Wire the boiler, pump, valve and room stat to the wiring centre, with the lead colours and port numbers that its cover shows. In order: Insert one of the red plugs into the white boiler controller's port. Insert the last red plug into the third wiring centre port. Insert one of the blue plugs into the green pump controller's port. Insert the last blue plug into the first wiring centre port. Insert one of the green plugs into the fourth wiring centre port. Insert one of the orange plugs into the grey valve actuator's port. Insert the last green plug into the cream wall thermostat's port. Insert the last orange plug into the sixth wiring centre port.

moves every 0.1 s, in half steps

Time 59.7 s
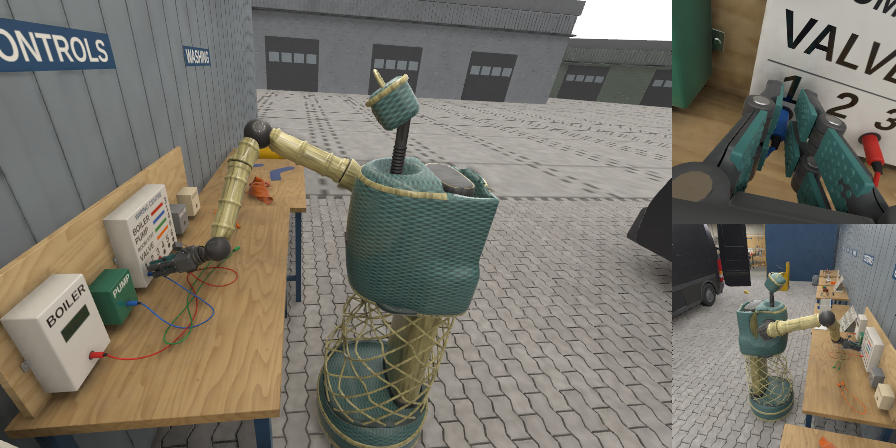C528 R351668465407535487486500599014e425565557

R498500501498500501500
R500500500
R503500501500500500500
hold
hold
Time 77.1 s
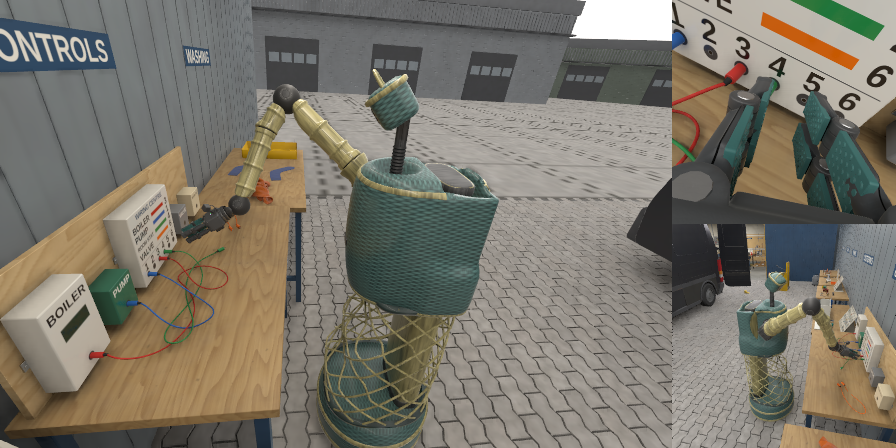C528 R361659514420548465459500591030e450534587

R514492543509468483500e546502599
R511494542509468483500
R510498540511466484500
R509498539510466485500
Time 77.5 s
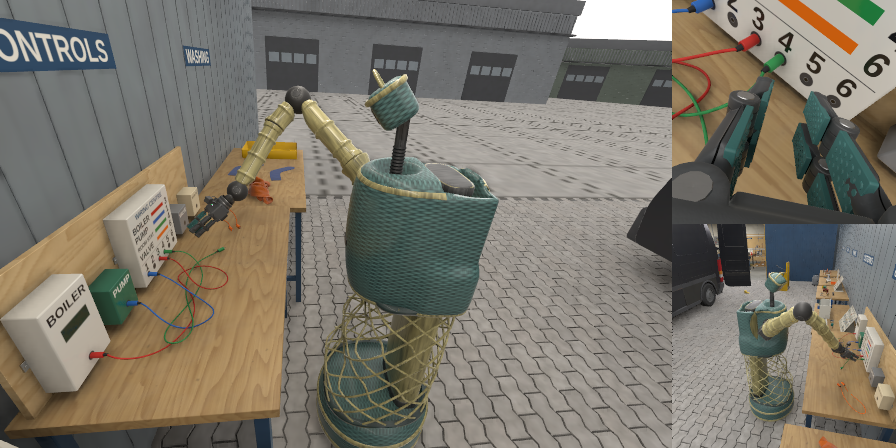C528 R364658522437560451438499579030e459536608

R508500540511466487500
R508502540512466488500
R508502537510466489500
R508502540509466492500
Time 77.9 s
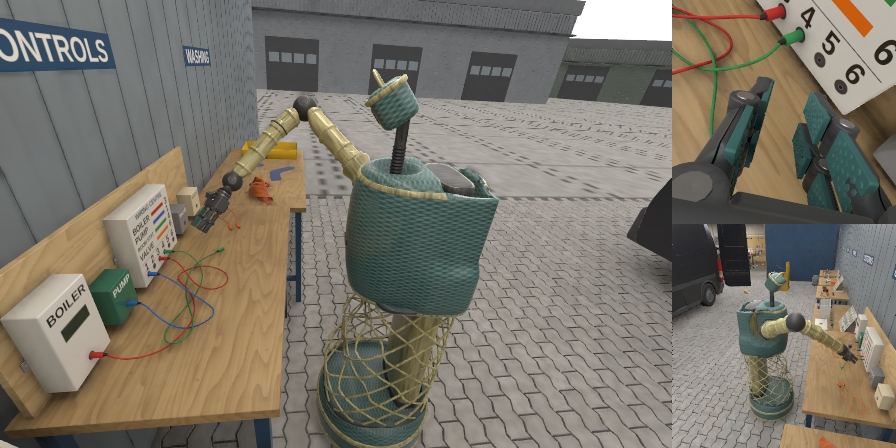C528 R366658531456569442420500560030e465547626

R508502540507464496500
R508504540505464497500
R509504541503464498500
R510500540500464500500e516582558
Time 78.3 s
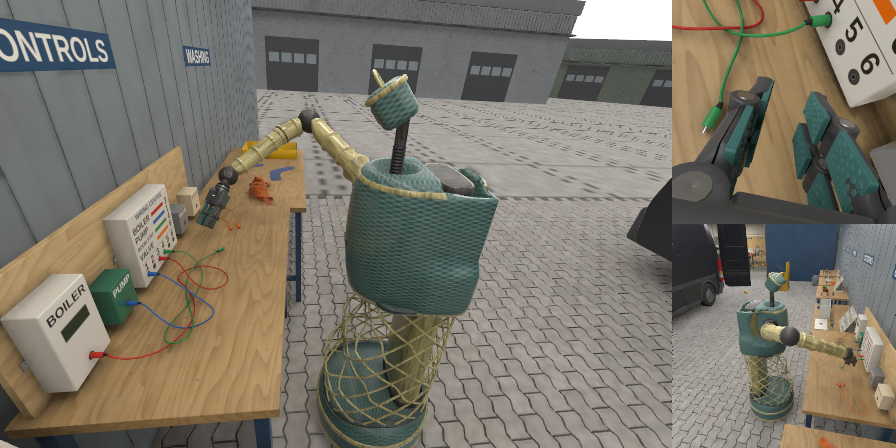C528 R368659540474571435407500536030e469563641

R513500541497464499500
R511502542496464500500
R509504541491464501500
R509502541489464502500
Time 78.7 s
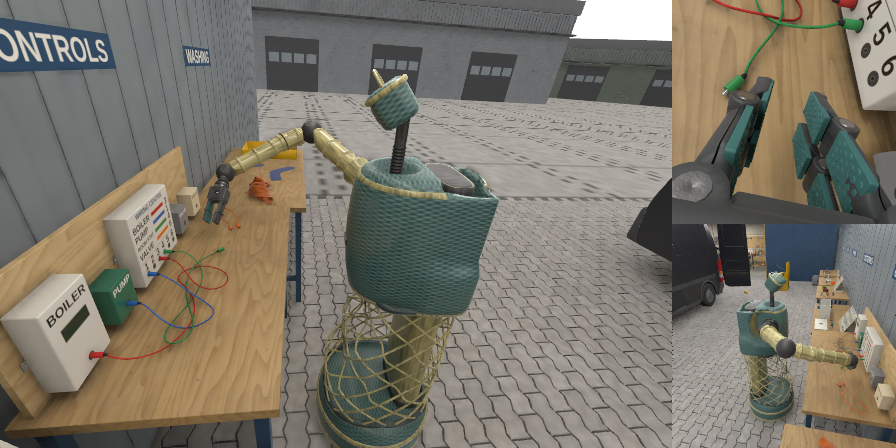C528 R370659549491569428401500513030e472578650

R510502543488466500500
R510502543487466498500
R509504541485466498500
R508506540485468498500
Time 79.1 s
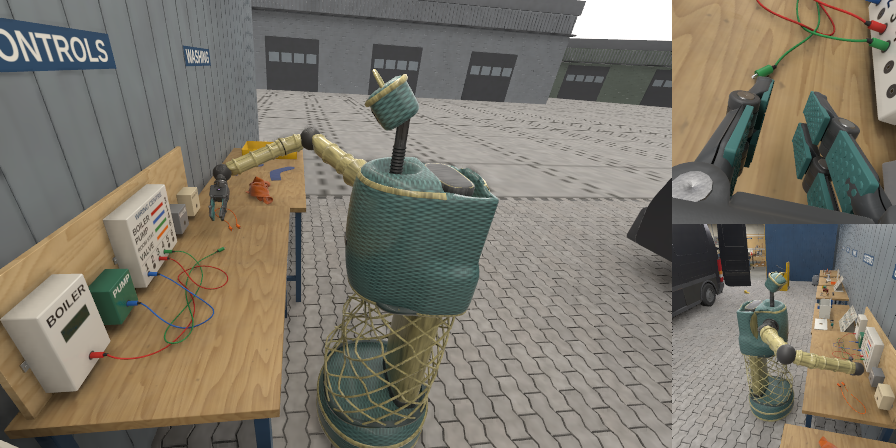C528 R373660560513560421401500484030e470587652

R509506541484468496500e476538491
R508506544482468494500e474538488
R507510547484468493500
R507512547484468493500
